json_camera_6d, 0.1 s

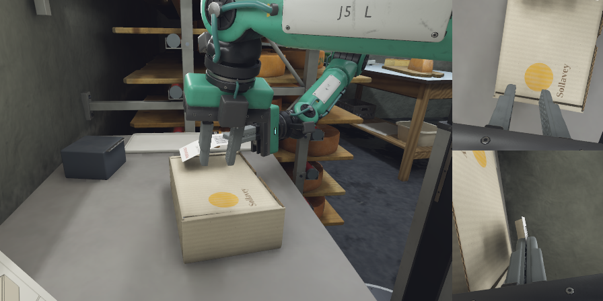R 8 -26 637, -83 23 -51, -4 -93 -36, 0. L -13 8 454, -15 81 56, 97 0 26, 30. Base. Camera 337, 1 -93 -36
{"right": {"position": [0.008, -0.026, 0.637], "rotation": [0.553, 0.281, -0.784, -0.037, -0.932, -0.360], "gripper": 0.000}, "left": {"position": [-0.013, 0.008, 0.454], "rotation": [-0.208, -0.583, 0.786, 0.967, -0.001, 0.255], "gripper": 0.030}, "base": [0.000, 0.000, 0.000]}

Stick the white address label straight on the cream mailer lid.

{"right": {"position": [0.022, -0.004, 0.602], "rotation": [0.554, 0.281, -0.784, -0.037, -0.932, -0.360], "gripper": 0.000}, "left": {"position": [-0.012, 0.009, 0.453], "rotation": [-0.208, -0.584, 0.785, 0.967, -0.001, 0.255], "gripper": 0.030}, "base": [0.000, 0.000, 0.000]}
